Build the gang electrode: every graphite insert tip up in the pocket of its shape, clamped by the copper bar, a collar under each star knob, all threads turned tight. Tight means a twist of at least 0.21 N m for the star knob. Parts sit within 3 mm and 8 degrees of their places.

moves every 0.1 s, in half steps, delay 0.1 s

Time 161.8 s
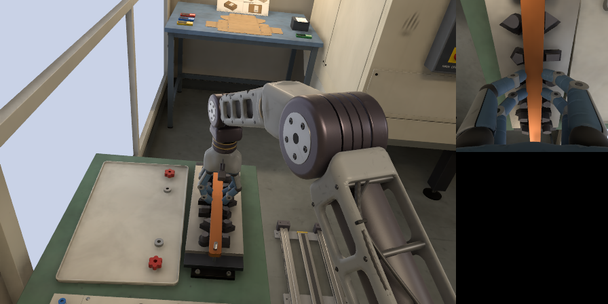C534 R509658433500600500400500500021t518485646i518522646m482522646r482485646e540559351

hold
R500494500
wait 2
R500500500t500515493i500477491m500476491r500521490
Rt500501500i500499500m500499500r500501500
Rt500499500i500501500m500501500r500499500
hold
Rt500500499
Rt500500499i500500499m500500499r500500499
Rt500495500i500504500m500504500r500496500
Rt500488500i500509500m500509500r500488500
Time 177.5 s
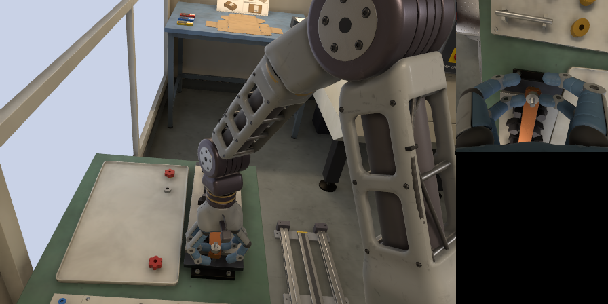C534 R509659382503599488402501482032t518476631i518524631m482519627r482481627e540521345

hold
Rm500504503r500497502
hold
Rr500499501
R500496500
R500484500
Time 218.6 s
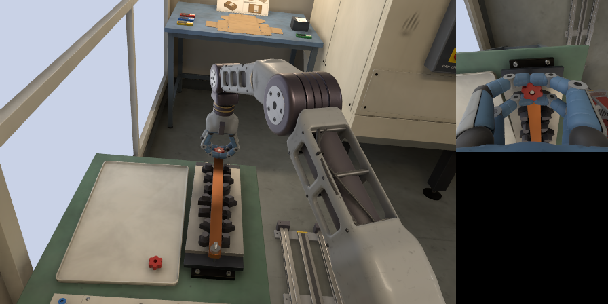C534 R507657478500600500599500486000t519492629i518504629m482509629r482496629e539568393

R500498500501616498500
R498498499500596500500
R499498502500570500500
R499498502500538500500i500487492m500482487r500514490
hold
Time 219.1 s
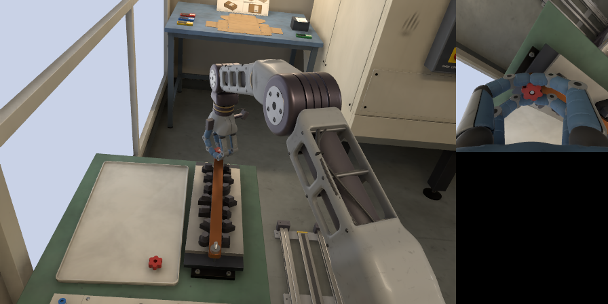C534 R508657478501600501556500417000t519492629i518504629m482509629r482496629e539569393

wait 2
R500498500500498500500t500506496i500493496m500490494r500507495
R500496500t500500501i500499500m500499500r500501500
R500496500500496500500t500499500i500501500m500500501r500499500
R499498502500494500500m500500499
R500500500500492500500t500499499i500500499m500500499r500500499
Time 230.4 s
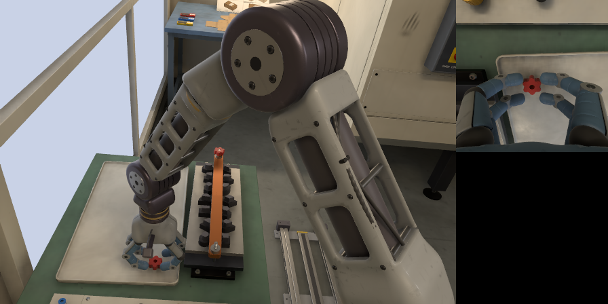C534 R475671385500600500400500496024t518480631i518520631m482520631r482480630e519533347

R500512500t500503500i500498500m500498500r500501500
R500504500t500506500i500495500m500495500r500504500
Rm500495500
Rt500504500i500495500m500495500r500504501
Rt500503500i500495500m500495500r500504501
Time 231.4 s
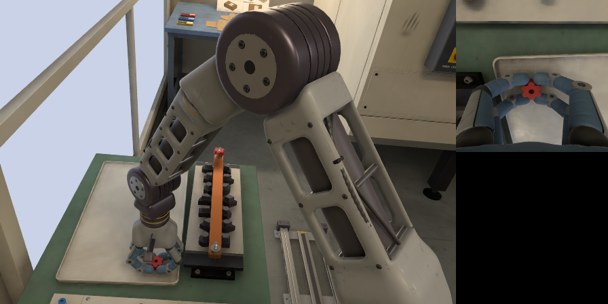C534 R475673385500600500400500496004t518489631i518509631m482509631r482490631e518534349

Rt500501499i500497498m500496498r500504498
Rt500506495i500489492m500489492r500511492
Rt500510492i500483487m500483487r500518487
Rt500512491i500482487m500481486r500519486
R500498500t500511493i500484489m500483488r500518488
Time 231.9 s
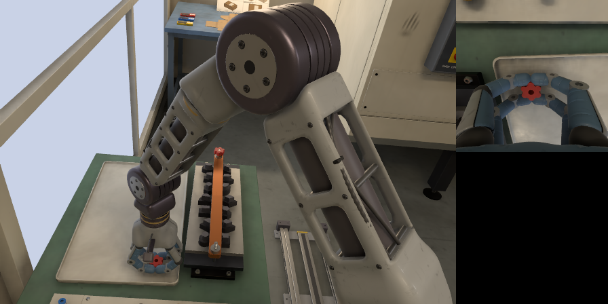C534 R475673385500600500400500496000t518491629i518506629m482506629r482493629e518534349

R500488500r500517489
R500472500
R500444500499496502500
R504422502497490501500
R516414502498474499500
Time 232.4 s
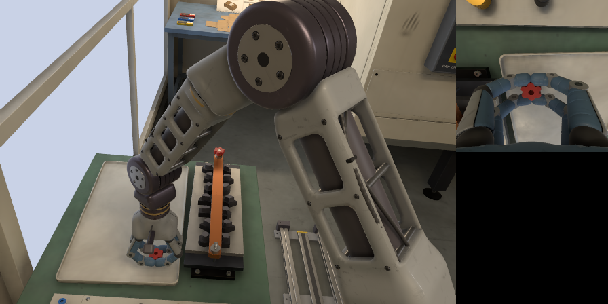C534 R475667385499600500400499495000t518492629i518506629m482506629r482493629e521531346

R527424502500454500500
R536444502500440500500
R538464503500436500500
R537478504501436498500
R538484503501434498500
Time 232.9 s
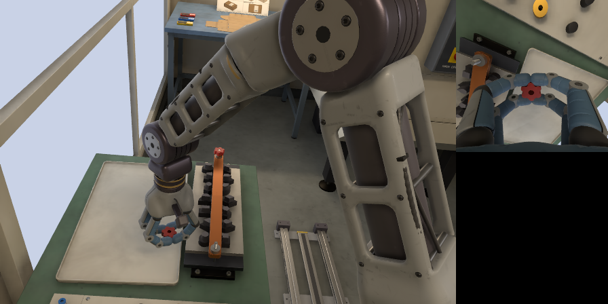C534 R483649385499600500413499451000t518492629i518506629m482506629r482493629e532522339

R540492503500434500500
R540494503500434500500
R538498503501434498500
R538500503501434498500
R540500503498434499500
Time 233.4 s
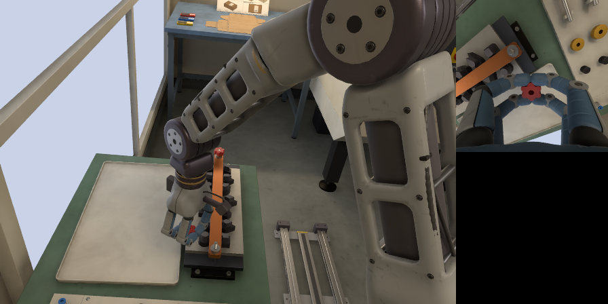C534 R492647386500600500451500413000t518492629i518506629m482506629r482493629e538519337

R539500505500434500500
R540502503500434500500
R538504503500434500500
R536506502500438500500
R532508502501444498500
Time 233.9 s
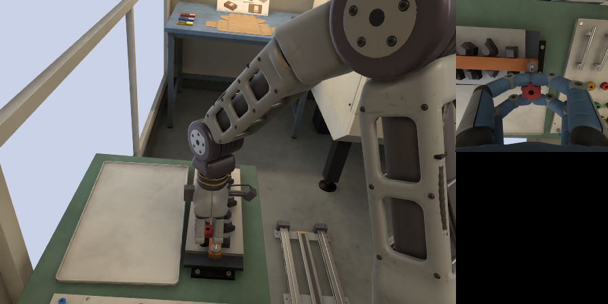C534 R504648387500600500514500401000t518492629i518506629m482506629r482493629e543517337

R525508502501460498500
R514510502500476500500
R506508500500490500500
R502508501500496500500
R500506500
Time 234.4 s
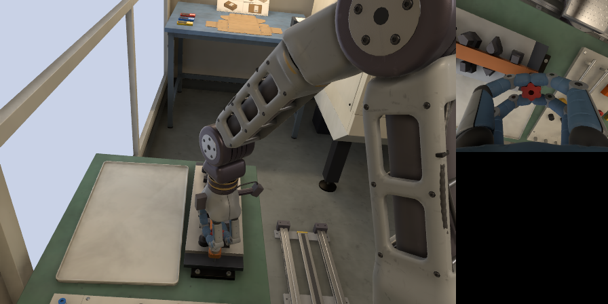C534 R508650388501600500539500408000t518492629i518506629m482506629r482493629e545517338

R500506500
hold
hold
hold
R501504498502500501500
R499508497506500502500
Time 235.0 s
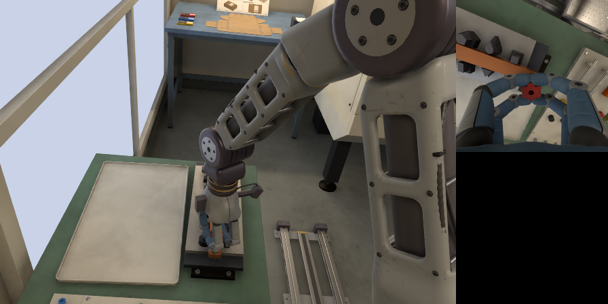C534 R508651388501600500540500408000t518492629i518506629m482506629r482493629e544517338

R499508497
R500508500
R502508501
R500510500
R500512500
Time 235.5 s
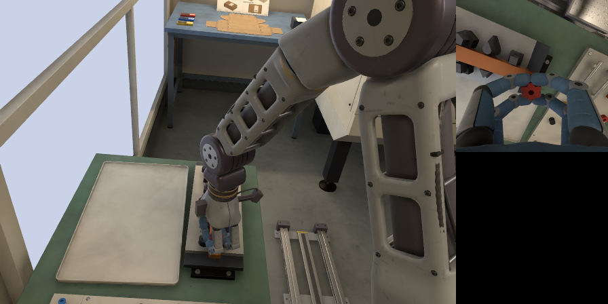C534 R508654387500600503540503408000t518492629i518506629m482506629r482493629e544517338

R500512500t500510493i500485491
R501510498
R501508498
R500506500
hold
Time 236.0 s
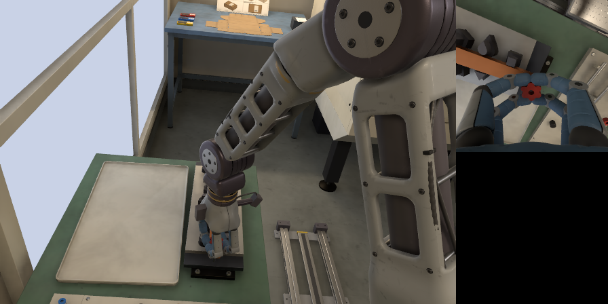C534 R508656387500600503540503408000t519492629i518506629m482506629r482493629e543518340

R500502500500508500500
R500502500500518500500
R500504500500538500500
R500504500500560500500
R500506500498588499500
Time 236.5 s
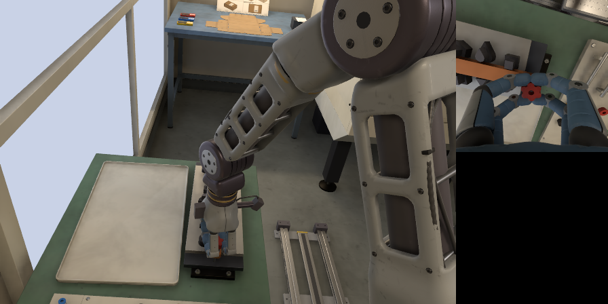C534 R508656387500600503527503404000t519492629i518506629m482506629r482493629e542519340

R500506500497610501500
R500506500499622502500
R502506501500624500500m500484490
R503506499498624499500
R501506498497624501500
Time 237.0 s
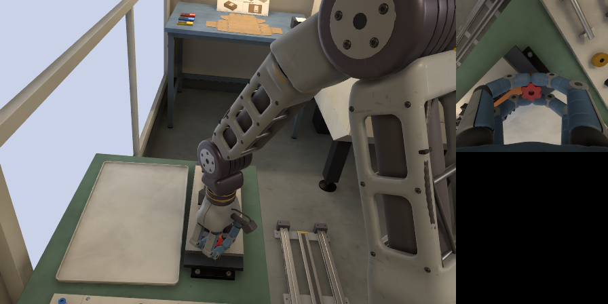C534 R508657387501600502437502422000t519492628i518506629m482506629r482493629e542519341

R501506498499624502500
R503506499500624500500
R503506499500624500500
R501506498500624500500
R501506498499624502500
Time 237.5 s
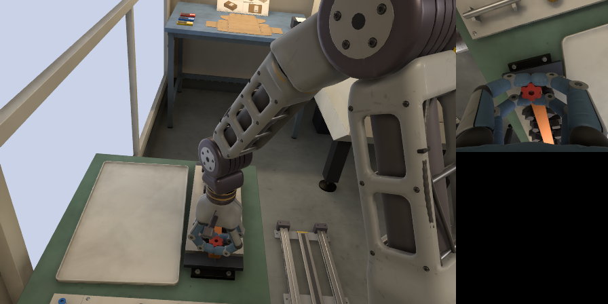C534 R508657387501600500402501521000t519492628i518506629m482506629r482493629e542519342

R501506498499624502500
R501506498500624500500
R499506497500624500500
R499506497500624500500
R499506497500624500500
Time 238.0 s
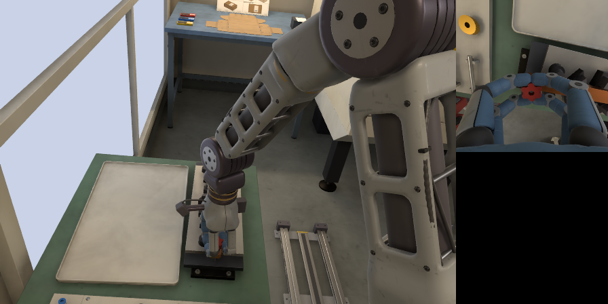C534 R508657388499600500485500599000t519492628i518506629m482506629r482493629e542519342

R498506499501624498500
R498506499501624498500
R498506499500622500500
R498506499500624500500
R498506499500624500500
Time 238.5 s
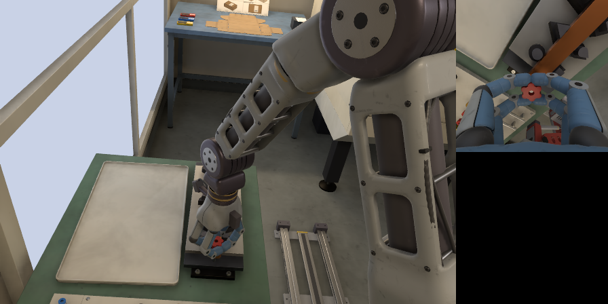C534 R508657387500600501575500567000t519492628i518506629m482506629r482493629e542519341

R498506499500624500500
R497506501500624500500
R497506501501620498500
R497506501501598498500
R497506501500570500500
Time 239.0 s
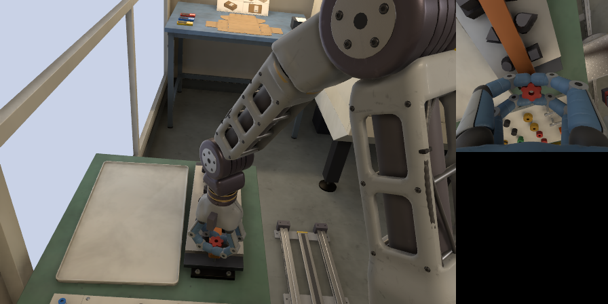C534 R508657387500600501590500456000t519492628i518506629m482506629r482493629e542519341

R499506502500538500500
hold
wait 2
R499504502t500505497i500492495m500491495r500509495
R499502502t500499500i500499500m500499500r500501500
R499500502498498499500i500499500m500499500r500500501
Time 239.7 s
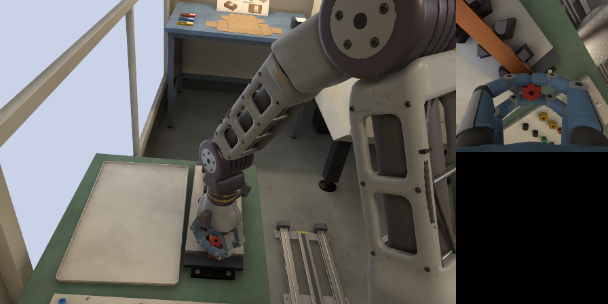C534 R508657387500600501577500436000t519492628i518506629m482506629r482493629e542519341

R499500502500496500500i500500499m500500499r500500499
R499500502500494500500t500500499i500500499m500500499r500500499
R499500502500488500500t500499499i500500499m500500499r500500499
R499498502500476500500t500495500i500504500m500504500r500496500
R499496502500460500500t500489502i500511501m500511501r500490501
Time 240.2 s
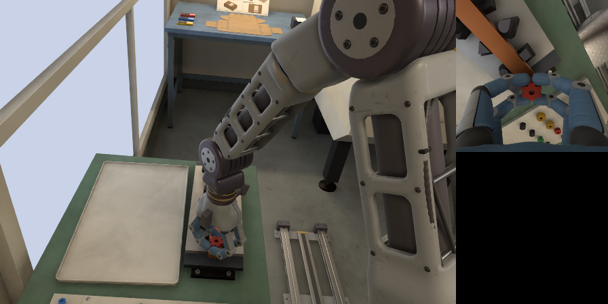C534 R508657387501600501581500442003t519490628i518509629m482508629r482490629e542519341

R499498502500428500500t500488504i500514501m500515501r500487501
R500500500500396500500t500492502m500515501r500490501
R500500500500380500500t500498500i500504500m500511500r500496500
R498500499500378500500t500501499m500501500
R498500499500378500500i500498500m500497500r500501500
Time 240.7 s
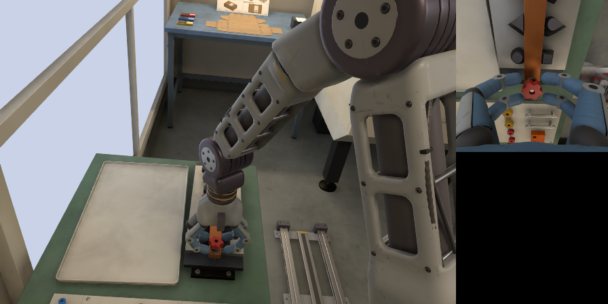C534 R508656387500600501598500518028t519478631i518522630m482525630r482478630e542519341

R500500500500378500500m500495501
R500500500500378500500
R500500500500378500500
R501500498498378499500
R501500498498378499500
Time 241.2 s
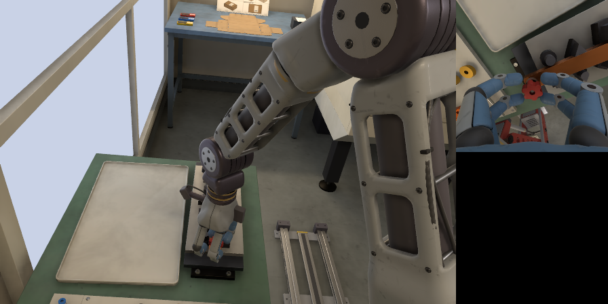C534 R508656387500600501539499592025t519479630i518520630m482521631r482479630e542519341

R500500500500378500500
R500500500499378502500
R500500500500378500500
R502500501500378500500
R500500500500378500500
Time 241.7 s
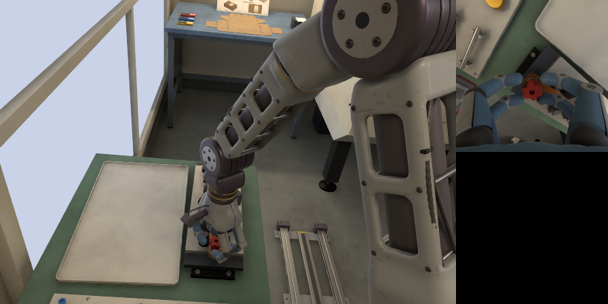C534 R508656387500600500427499569025t519479630i518520630m482520631r482479630e543519341

R500500500500378500500
R500500500500378500500
R502500501500378500500
R499500502500378500500
R499500502500378500500t500501500i500499500m500498500r500501500
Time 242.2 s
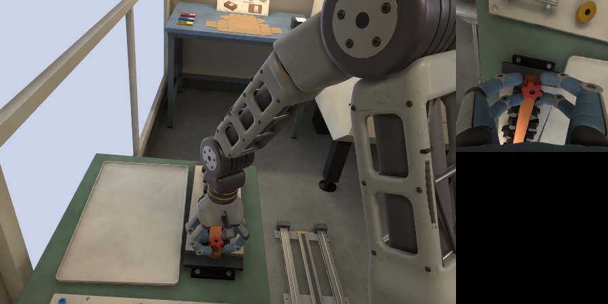C534 R508656387500600500403500477025t519479630i518520630m482520631r482479630e543519341

R500500500500378500500t500504500i500496500m500495500r500505500
R500500500500384500500m500495500
R500500500500408500500t500504500i500496500m500495500r500505500
R500500500500438500500t500503500i500495500m500495500r500505500
Rt500503500m500495500r500505500
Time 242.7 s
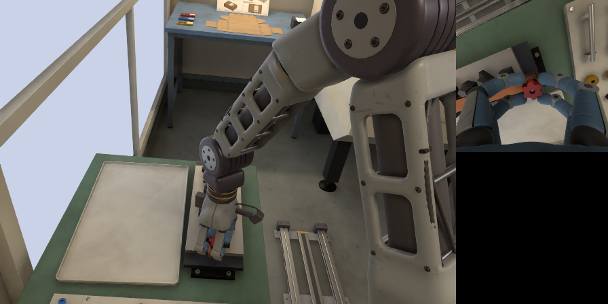C534 R508656387500600500469500405018t519483631i518517630m482516631r482484630e542519341

R500500500500500500500t500503500i500496500m500495500r500505500
R500500500500526500500t500504500i500495500m500495500r500505500
R500502500500550500500t500504500m500495500r500505500
R500502500500582500500t500504500i500495500m500499499r500505500
R500502500500606500500t500504500i500495500m500500499r500505500
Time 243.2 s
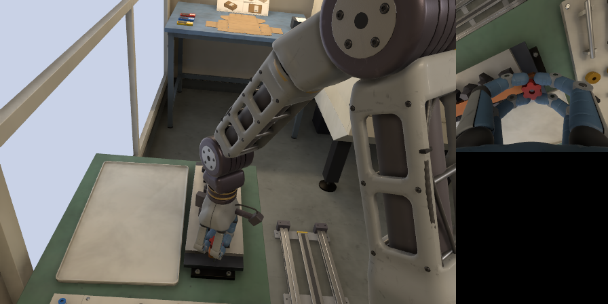C534 R508656387500600500464500407007t519488631i518511630m482510632r482490631e542519341

R500502500500618500500t500499500i500495500r500505500
R500502500500620500500t500500499i500497499m500499499r500501499
R500502500500622500500t500505496i500493495m500490495r500507495
R500502500500622500500t500511493i500487491m500483490r500514490
R500502500500620500500t500514491i500482487m500479486r500519486
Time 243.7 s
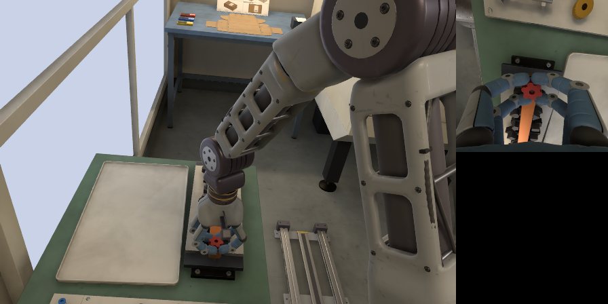C534 R508656387500600500401500483001t519489630i518507630m482510631r482493630e542519341

R500500500500620500500t500512492i500484488m500481487
R500498500500620500500t499511493i500485490r500516489
R498498499500620500500m500482488
R498498499500622500500
R498498499500622500500t500511493
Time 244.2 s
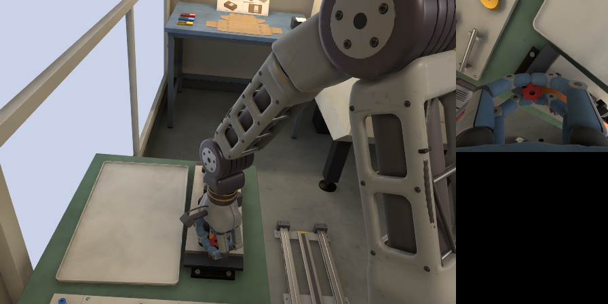C534 R508657387500600501448499585000t518492629i518505629m482508630r482496629e542519341

R499498502500620500500
R499498502500620500500
R497498501500620500500
R497498501500622500500
R497498501502622501500
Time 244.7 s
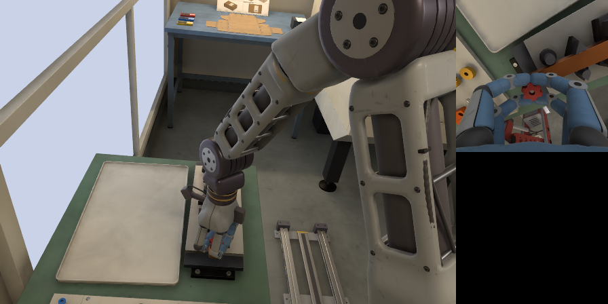C534 R508657387500600500542500591000t518492629i518505629m482508630r482496629e542519341

R499498502502620501500
R499498502500620500500
R499498502500620500500
R499498502500620500500
R499498502500616500500
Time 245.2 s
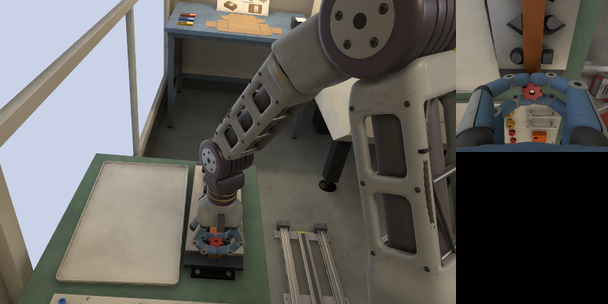C534 R508657387500600501600500495000t518492629i518505629m482508630r482496629e542519341

R499498502500596500500
R499498502500570500500
R499498502500538500500
hold
hold
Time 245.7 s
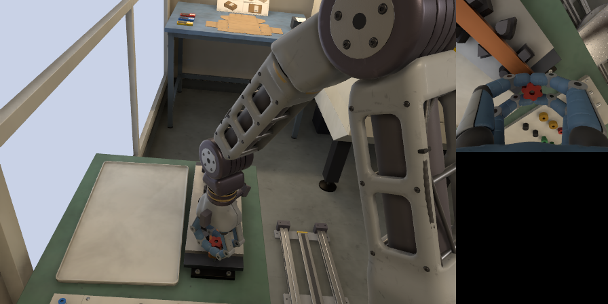C534 R508657387500600501577500436000t518492629i518505629m482508630r482496629e542519341

hold
Rt500506496i500492495m500490494r500508495
R499496502t500500501i500499500m500499500r500501500
R499496502500496500500t500499500i500501500m500499500r500499500
R499498502500494500500m500499500
R500498500500492500500t500499499i500500499m500500499
R500498500500490500500t500499499i500500499r500499499
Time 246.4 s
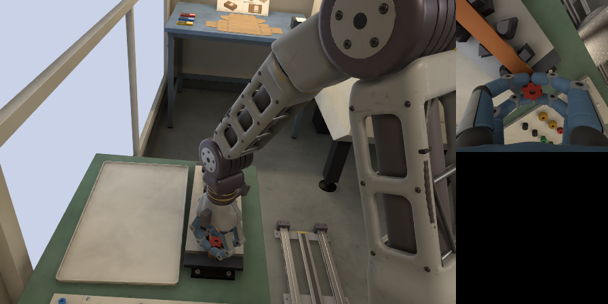C534 R508657387500600501578500437001t518490630i518507630m482510631r482494630e542519341

R499500502500478500500t500495500i500504499m500504499r500495499
R499500502500458500500t500490500i500511499m500509499r500488499
R500498500500426500500t500490501i500515500m500513500r500483500
R500498500500396500500t500494501i500513500m500508501
R501500498500382500500t500499500i500505501r500494501
